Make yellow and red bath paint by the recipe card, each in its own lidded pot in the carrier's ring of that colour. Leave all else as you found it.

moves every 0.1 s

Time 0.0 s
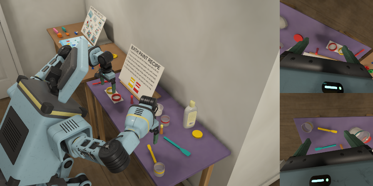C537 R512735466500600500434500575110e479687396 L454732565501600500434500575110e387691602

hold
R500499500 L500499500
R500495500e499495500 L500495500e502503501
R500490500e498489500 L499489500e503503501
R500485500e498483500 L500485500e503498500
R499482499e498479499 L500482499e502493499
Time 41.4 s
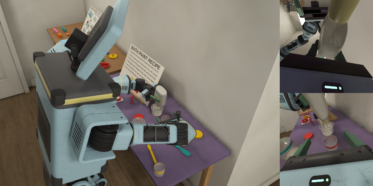C537 R544757529468526591594500533110e542689427 L539732540563492423573474563046e433717559

hold
hold
hold
hold
hold
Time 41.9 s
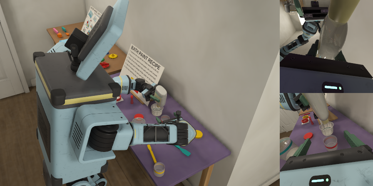C537 R544757529468526591594500533110e542689427 L539732540563492423573474563046e433717559

hold
hold
hold
hold
hold
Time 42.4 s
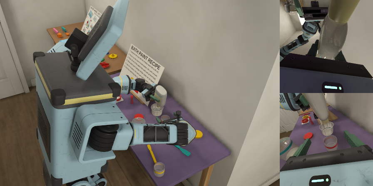C537 R544757529468526591594500533110e542689427 L539732540563492423573474563046e433717559

hold
L500499500500500499490
hold
hold
hold
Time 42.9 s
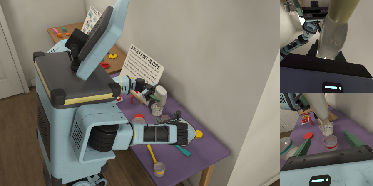C537 R544757529468526591594500533110e542689427 L539732541563491423573474563046e433717559

hold
hold
hold
hold
hold
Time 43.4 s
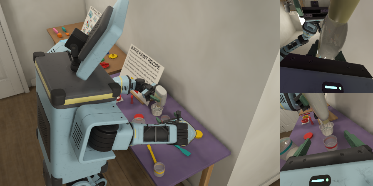C537 R544757529468526591594500533110e542689427 L539732540563491423573474563046e433717559

hold
hold
hold
hold
hold
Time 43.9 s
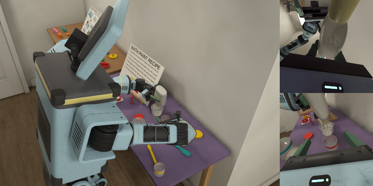C537 R544757529468526591594500533110e542689427 L539732540563491423573474563046e433717559

hold
hold
hold
hold
hold
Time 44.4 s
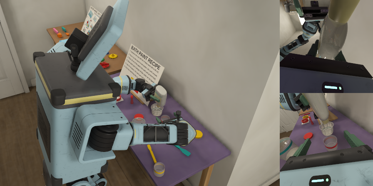C537 R544757529468526591594500533110e542689427 L539732540563491423573474563046e433717559

hold
hold
hold
hold
hold
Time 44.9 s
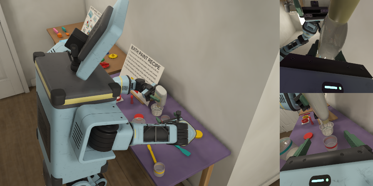C537 R544757529468526591594500533110e542689427 L539732540563491423573474563046e433717559

hold
hold
hold
hold
hold
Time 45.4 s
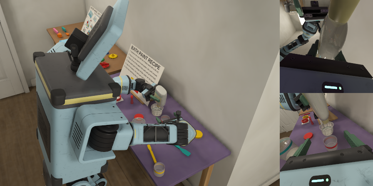C537 R544757529468526591594500533110e542689427 L539732540563491423573474563046e433717559

hold
hold
hold
hold
hold
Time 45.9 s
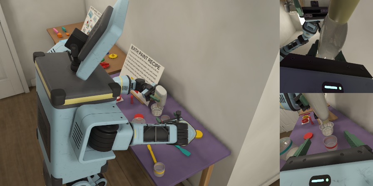C537 R544757529468526591594500533110e542689427 L539732540563491423573474563046e433717559

hold
hold
hold
hold
hold
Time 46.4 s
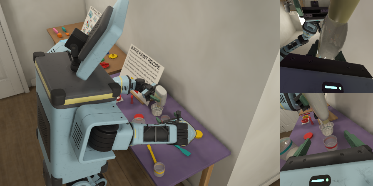C537 R544757529468526591594500533110e542689427 L539732540563491423573474563046e433717559

hold
hold
hold
hold
hold
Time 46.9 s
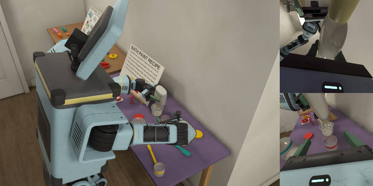C537 R544757529468526591594500533110e542689427 L539732540563491423573474563046e433717559

hold
hold
hold
hold
hold
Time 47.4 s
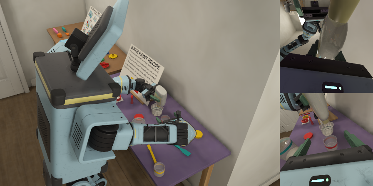C537 R544757529468526591594500533110e542689427 L539732540563491423573474563046e433717559

hold
hold
hold
hold
hold
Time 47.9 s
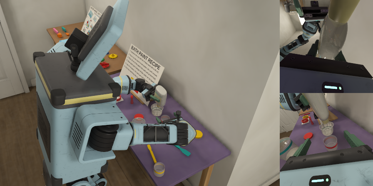C537 R544757529468526591594500533110e542689427 L539732540563491423573474563046e433717559

hold
hold
hold
hold
hold
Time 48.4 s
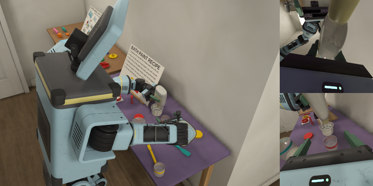C537 R544757529468526591594500533110e542689427 L539732540563491423573474563046e433717559

L500499500500500500508
hold
hold
hold
hold
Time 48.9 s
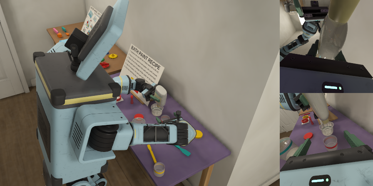C537 R544757529468526591594500533110e542689427 L539732541563491423573474563046e433717559

hold
hold
hold
R511492493498505501500e509494484 L490500491508499490500
R522482485495510503500e518486467 L481500483517498479500
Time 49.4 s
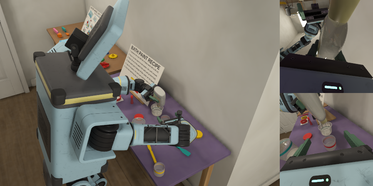C537 R548755527473528592596502528110e544688425 L536732538563491423569461561046e431718559

R532473479492514503500e521478459 L477500479522497474500
R536469476491517504500e519472459 L478499479523497471500
R538467475491518504500 L480500481523497470500
R536468475490519504500 L484500483523497471500
R533467477492520504500 L494494483523494475500e484508492
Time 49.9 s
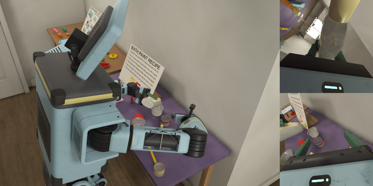C537 R567737514501543590599511494110e553674403 L526732528564492424530411535046e417725553

R527467480493520504500 L506489483522491480500
R523468481494520505500 L520491487521490489500
R521467482496521504500 L532495494520490497500
R521468482496522504500e494513480 L538500499519490501500
R520468481496522504500e497504488 L540503501519490503500
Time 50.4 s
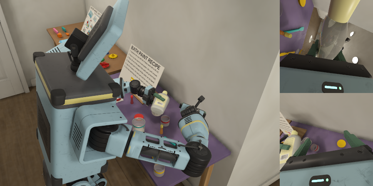C537 R579719504531553579588517455110e552678386 L541729523576511437515401500046e420724555

R520466480495521503500 L540504502519490504500
R519465477494520503500 L540505503518490505500
R519461473493517504500 L539504504518490505500
R519461468492513504500 L537504505519491504500
R518461465492508504500 L534503506521492503500
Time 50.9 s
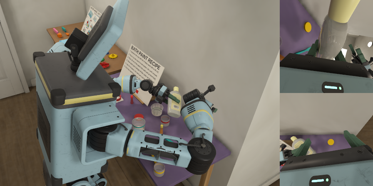C537 R589699489549564559568514428110e553667381 L562731525584536459524408468046e438715560

R516462463492505504500 L529503507522493502500
R515462462491504503500 L523503509524495501500
R515462463491503503500 L519503510526496500500
R512461463494502500500 L517502511526497500500
R510460462497501497500 L516502509526498500500
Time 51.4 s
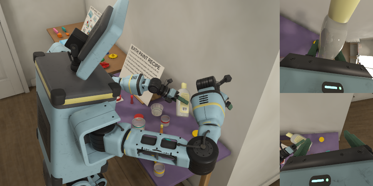C537 R596680470549573548564507423110e551654371 L573733529586549484528430434046e450711555

R505460462501499492500 L516502509527498499500
R501461464505498488500 L516504508527497499500
R499466469507498488500 L516509505526497499500
R499473478506498490500 L515515501526498498500
R499486489503499494500 L515522498526498497500
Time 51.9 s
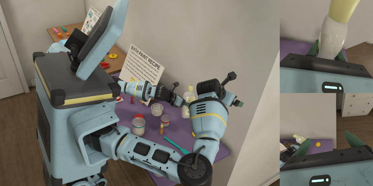C537 R597660452561558554566501425110e543652353 L582738531587547516530475408046e460711546

R500496497 L515527495525497497500
L512531494520498498500
L508532495513499498500
L503533497507499499500
L499531499
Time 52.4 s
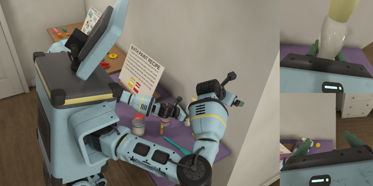C537 R597659451561557555566500425110e542652352 L588755529588537530532500405046e466714530

L498524500
L499515500
L500507500
hold
hold
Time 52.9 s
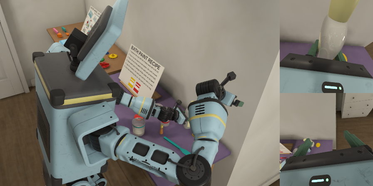C537 R597659451561557555566500425110e542652352 L588759529588537530532500405046e467714526

hold
hold
hold
R501499500
hold
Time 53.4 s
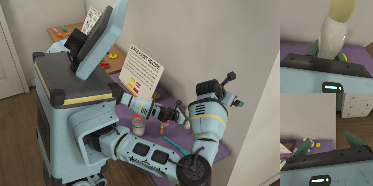C537 R597659451561557555566500425110e542652352 L588759529588537530532500405046e467714526

R501499500
hold
R501499500
hold
L499506501500500501518
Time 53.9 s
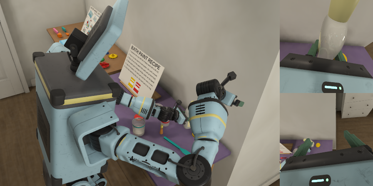C537 R597659451561557555566500425110e542652352 L587760529588537530532500405049e467714526

hold
hold
hold
hold
hold
